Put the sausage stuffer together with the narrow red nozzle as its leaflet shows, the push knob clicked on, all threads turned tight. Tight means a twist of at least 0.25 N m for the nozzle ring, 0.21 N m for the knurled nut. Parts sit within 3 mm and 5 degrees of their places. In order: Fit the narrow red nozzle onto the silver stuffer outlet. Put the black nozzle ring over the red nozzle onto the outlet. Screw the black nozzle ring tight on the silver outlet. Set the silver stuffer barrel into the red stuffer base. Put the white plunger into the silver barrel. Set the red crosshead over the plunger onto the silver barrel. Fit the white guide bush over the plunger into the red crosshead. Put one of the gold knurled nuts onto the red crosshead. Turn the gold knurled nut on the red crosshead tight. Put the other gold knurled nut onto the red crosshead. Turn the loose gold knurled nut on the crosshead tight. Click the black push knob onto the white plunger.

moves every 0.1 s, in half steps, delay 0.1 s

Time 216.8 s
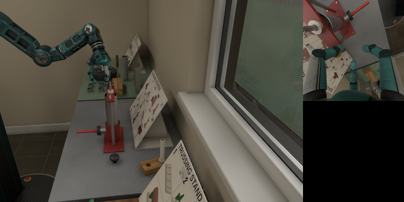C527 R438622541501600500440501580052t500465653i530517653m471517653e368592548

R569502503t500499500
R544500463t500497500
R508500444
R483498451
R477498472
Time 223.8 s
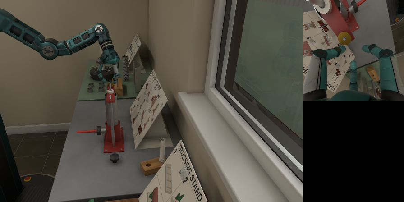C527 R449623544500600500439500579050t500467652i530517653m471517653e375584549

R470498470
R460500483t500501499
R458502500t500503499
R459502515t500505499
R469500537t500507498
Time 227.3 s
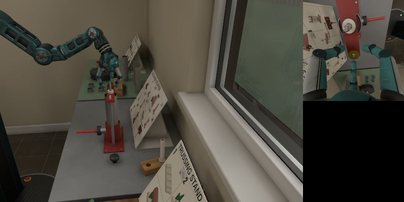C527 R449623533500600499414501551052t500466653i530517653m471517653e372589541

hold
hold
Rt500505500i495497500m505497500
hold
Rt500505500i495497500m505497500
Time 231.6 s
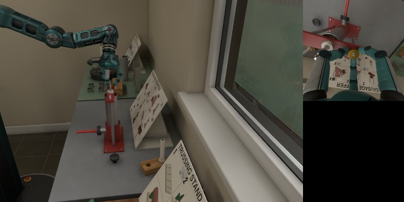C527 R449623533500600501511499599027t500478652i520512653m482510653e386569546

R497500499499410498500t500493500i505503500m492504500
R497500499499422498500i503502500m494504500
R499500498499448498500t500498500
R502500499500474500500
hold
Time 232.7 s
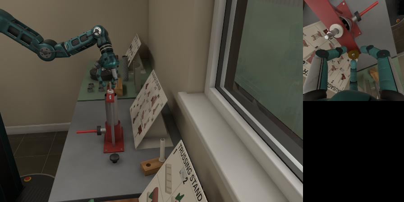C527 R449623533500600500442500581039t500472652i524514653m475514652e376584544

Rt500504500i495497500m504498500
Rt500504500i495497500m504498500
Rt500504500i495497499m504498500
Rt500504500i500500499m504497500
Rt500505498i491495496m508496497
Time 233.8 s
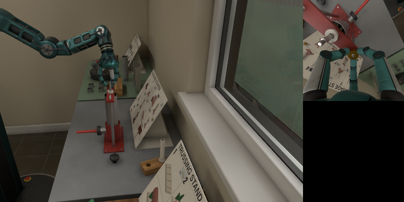C527 R449623534500600501469499595023t500480652i516509652m482510652e378581545

R502498499498588501500m533481474
R502498499498548501500m533481475
R503498497i468481475
hold
Ri470482477m532481476
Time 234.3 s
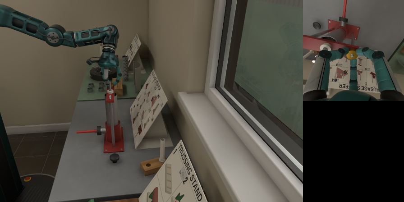C527 R449623534500600500517500598022t500478652i514508651m483510651e386567546

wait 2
Rt500516493i484490490m518489490
Rt500501500i499500500m501500500
Rt500499500i501500500m499500500
R502498493t500499500i501500500m499501500
Rt500498499i500500499m499500499
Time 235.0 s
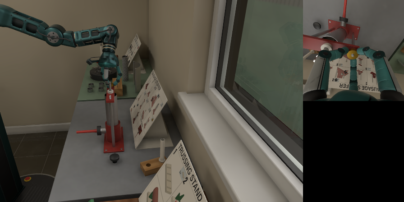C527 R449623534500600500518500598027t500476652i517510652m481511652e386567546

Rt500497500i500500499m499501499
Rt500495500i506504499m495503500
Ri508504499
Ri508505500m496503501
Ri503502501
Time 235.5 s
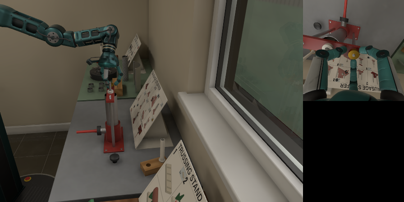C527 R449623533500600500518500598039t500471652i524514651m476514652e386567545

hold
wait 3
R501500502
hold
R501500502
hold
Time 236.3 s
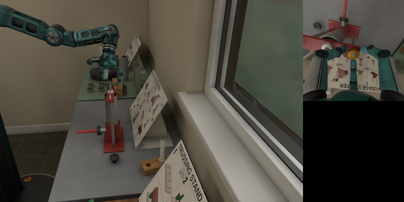C527 R449623534500600500518500598041t500471652i526515652m475514652e387567546

hold
R500492500500494500500
R500482500500488500500
R501466502499478498500
R499454504501470496500
R497446510500468489500
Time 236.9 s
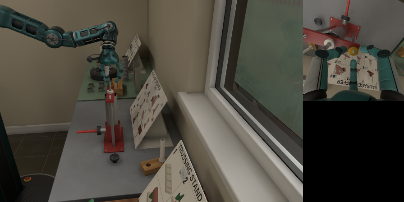C527 R449618534501600500507500600041t500471652i526515652m475514652e385569546

R497444516498468482500
R497448527498474471500
R496452537500478464500
R497452546500480458500
R497452552498478454500
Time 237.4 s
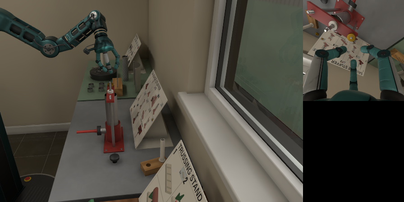C527 R449605540524597501483503599041t500471652i526515652m475514652e378582548

R498450560496478455500
R498450566495476457500
R498448573494474466500
R500450578495472474500
R503452586492468484500
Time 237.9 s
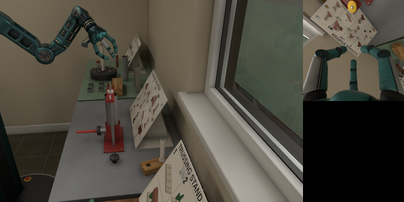C527 R450592555554584506467515593041t500471652i526515652m475514652e367592555

R503456592490466491500
R503456597489464493500
R503458599488462496500
R503460599489460500500
R505462596493458505500
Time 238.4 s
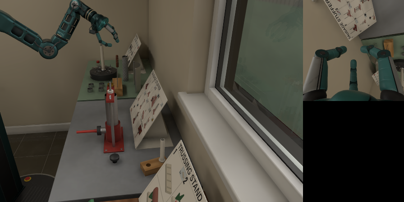C527 R450581579558580516443526578041t500471652i526515652m475514652e367589565

R504462590497456510500
R504462583500454513500
R503464573505456513500
R503470563507460513500
R503478544507470508500
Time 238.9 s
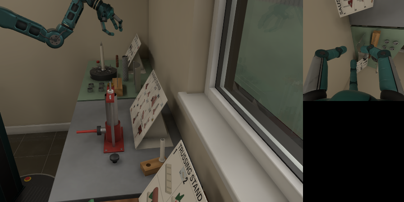C527 R451570604540585536414521546041t500471652i526515652m475514652e374577572

R502484525506482504500
R500492511503492501500
hold
R500500500
hold
B500500499
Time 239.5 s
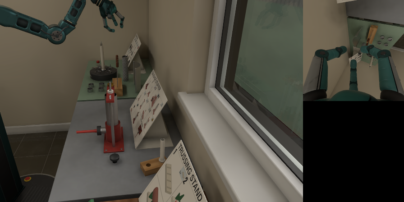C527 R451568609533585542408517536041t500471652i526515652m475514652e377571573

B500500493
B500500481
B500500467
R500500496 B500500454
B500500442
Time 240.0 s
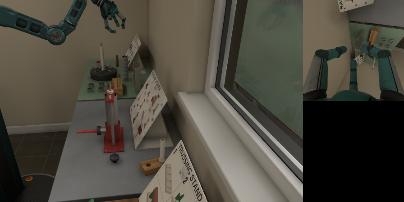C527 R455568599535585540411518542041t500471652i526515652m475514652e378571568

R501500493 B500500433
B500500426
B500500422
B500500420
B500500422
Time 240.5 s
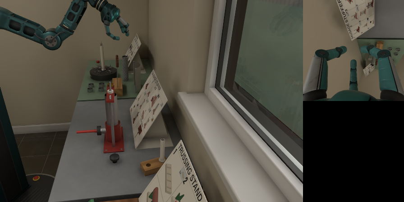C527 R464568560543585531423517561041t500471652i526515652m475514652e382572546

B500500425
B500500431
B500500439
B500500450
B500500463
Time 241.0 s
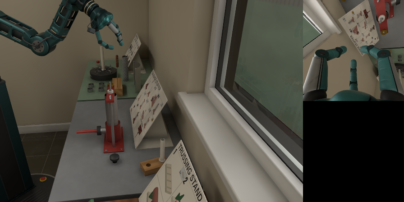C527 R462568511550585518442517580041t500471652i526515652m475514652e380572522

R501500506 B500500476
R501500506500500500500
R501500506 B506500500
B516500505
B529500508
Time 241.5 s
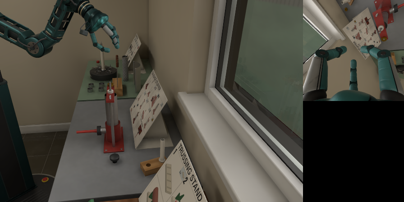C527 R461567502551584515447518583041t500471652i526515652m475514652e379572515

B540500510
B549501513
B557501515
B564501516
B568501516
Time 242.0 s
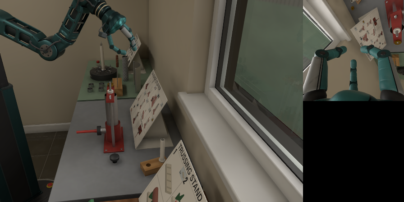C527 R478568494551585517444517581041t500471652i526515652m475514652e396572505

B569501517
B569501517
B566501516
B562501516
B555501513
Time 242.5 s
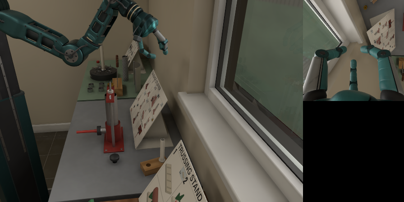C527 R510568481549585521438517577041t500471652i526515652m475514652e424572488

B546501511
B535500508
B524500505
B512500503
hold
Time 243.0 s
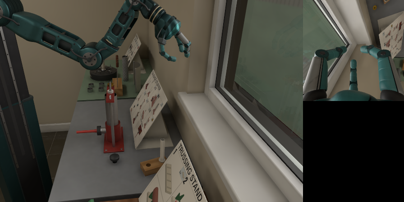C527 R527568476548585522436517575041t500471652i526515652m475514652e442571478

hold
hold
hold
hold
hold
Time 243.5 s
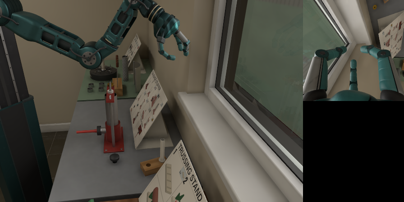C527 R526567477549585522436517575041t500471652i526515652m475514652e443571478

R501502499
R499506501e500508500
R496516502e500518500
R499526501e500528500
R501534499e500534500
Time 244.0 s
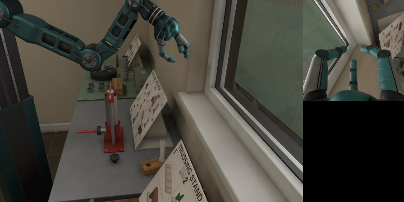C527 R526569476549585522436517575041t500471652i526515652m475514652e443573478

R501542499e500540500
R501548499e497546500
R500550500e497548500
R499548501e497546500
R499542501e500544500
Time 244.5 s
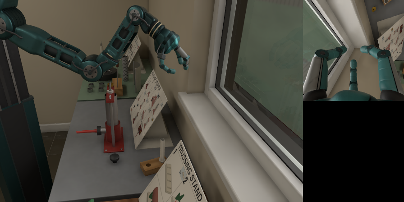C527 R526582476548585522436517575041t500471652i526515652m475514652e443584478

R500542500e500544500
R500546500e500546500
R500546500e500546500
R500544500e500544500
R500542500e500542500
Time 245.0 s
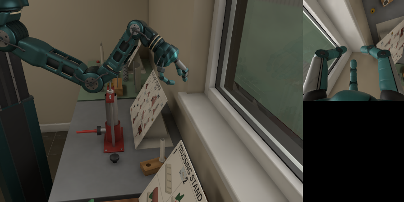C527 R526594476549585522436517575041t500471652i526515652m475514652e442596478

R499540499e500540500
R499540499e500540500
R500540500e500540500
R500540500e500540500
R500540500e500540500
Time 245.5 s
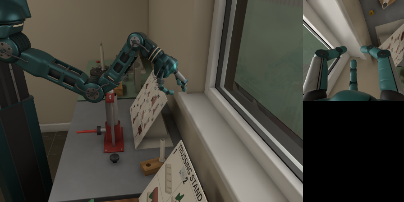C527 R526603476549585522436517575041t500471652i526515652m475514652e442606478

R500540500e500540500
R500540500e500540500
R500536500e503538500
R500540500e501542499
R500544500e500544500
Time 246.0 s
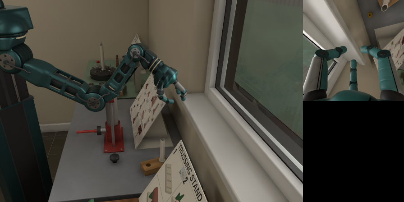C527 R526614476549585522436517575041t500471652i526515652m475514652e443617478

R500544500e500544500
R500546500e500546500
R500546500e500546500
R500544500e500544500
R500540500e500542500
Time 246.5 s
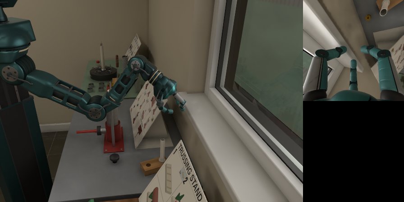C527 R526626476549585522436517575041t500471652i526515652m475514652e443628478

R499542499e500542500
R499542499e500544500
R500544500e500544500
R500544500e500544500
R500542500e500542500
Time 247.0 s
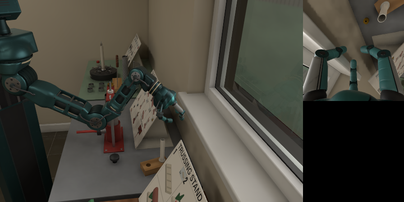C527 R526637476549585522436517575041t500471652i526515652m475514652e443640478

R500540500e500540500
R500534500e503536500
R500526500e506530500
R500516500e503520500
R500508500
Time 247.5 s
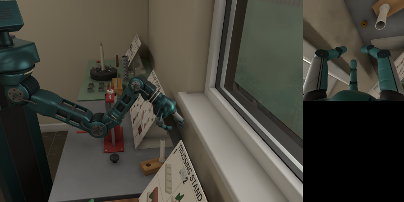C527 R526646476549585522436517575041t500471652i526515652m475514652e443649478

hold
hold
hold
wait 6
R503508503500498503500
R506518505500496506500
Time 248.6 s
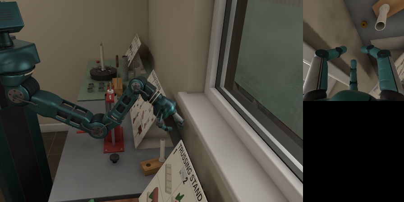C527 R526647476549585522436517575041t500471652i526515652m475514652e443650478

R510532509499494507500
R512542514496492510500
R513550515495490512500
R513552515492490512500
R513556512492488512500
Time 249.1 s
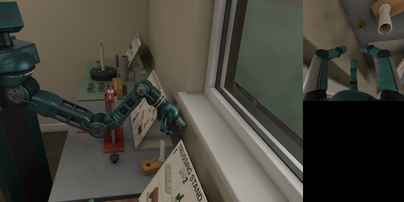C527 R528655479541588523430514570041t500471652i526515652m475514652e443650479

R514556508492488512500
R514556502489488512500
R514556499489486512500
R512556492489484512500
R511552488489486512500
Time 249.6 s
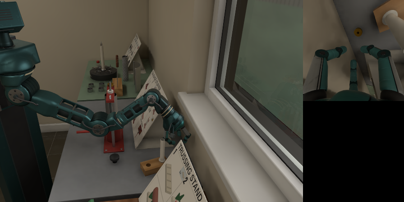C527 R531669481529594519423511562041t500471652i526515652m475514652e444649481

R507538490491490510500
R503524494495494506500
R500512497496496502500
hold
R500500500500500500500
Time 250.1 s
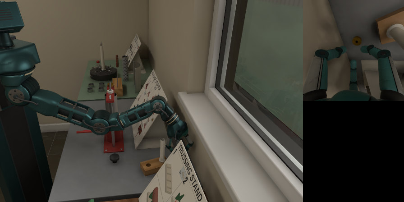C527 R533679479519597515416508553041t500471652i526515652m475514652e445647480

hold
hold
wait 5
R500504497499498501500
R500510494496496504500
R498520490493494507500
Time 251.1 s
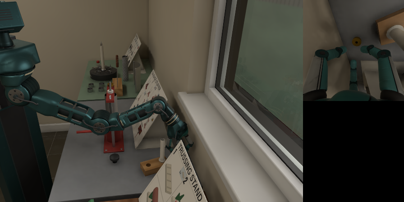C527 R533680478518597514415508553041t500471652i526515652m475514652e445647480

R500528489490492507500
R500534489489492509500
R500534492491494510500
R498530496492496509500
R500526497495498506500
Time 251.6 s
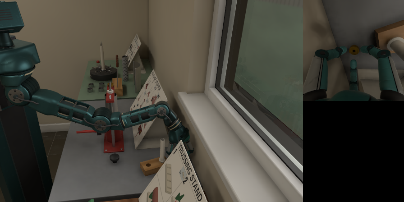C527 R532687475509599507412505547041t500471652i526515652m475514652e446644480

R500518500
R501510499499500501500
R500504500
hold
hold
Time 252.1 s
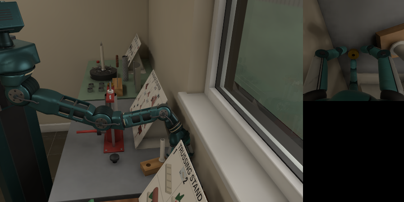C527 R532691475507600505411504546041t500471652i526515652m475514652e447642481

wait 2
Rt500504500i496498500m504498500
R500502500
Rt500504500i496498500m504498500
Rt500504500i496497500m504498500
Rt500504500i496498500m504498500
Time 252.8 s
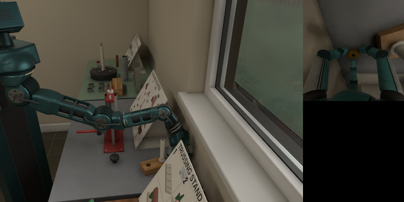C527 R532691475507600505411504546033t500475652i522513652m479512652e447642481

Rt500504500i496497500m504498500
Rt500504500i496497500m505497500
Rt500501500i499500500m501499500
Rt500505498i493496497m507496497
Rt500510495i487493493m513492492
Rt500513494i483490491m517490490
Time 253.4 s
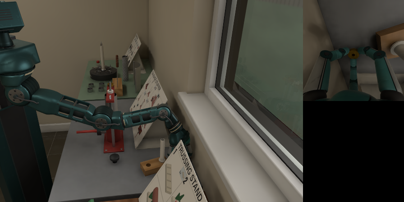C527 R532691475507600505411504546026t500479653i519511653m482511653e447642481

R500494500501500499500i484491491
R500488500503500497500
R499478501505502494500
R499468504507504493500
R499454510511508488500t500508497i490494495m511494495
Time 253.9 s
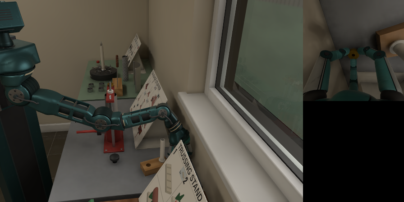C527 R532689476509599507412505547023t500480652i517510652m483510652e446643480

R498446514514512485500
R495442517515514484500t500509496i489493494
R494440516515514484500t500510495i487492493m513492493
R489438515515516484500t500512495i485491492m515491492
R486438509514516485500t500512495
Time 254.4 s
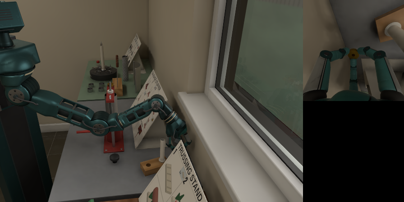C527 R532675479523596516418510556024t500480652i518510652m483510652e444649480

R486438503512516487500
R486440498511514488500
R486442492509512490500
R485442486509512490500
R485444484508510488500
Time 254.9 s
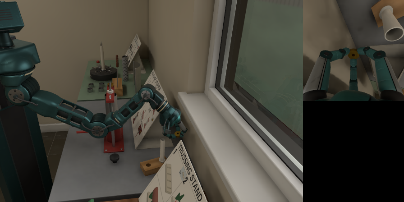C527 R529660480537590522428513568023t500480652i518510652m483510652e443651480

R486444479507510487500
R486444471502512489500
R488442459500516489500t500508497i489494495m511493495
R489442450495518490500
R489442441491520492500t500509496i489493494m512493494
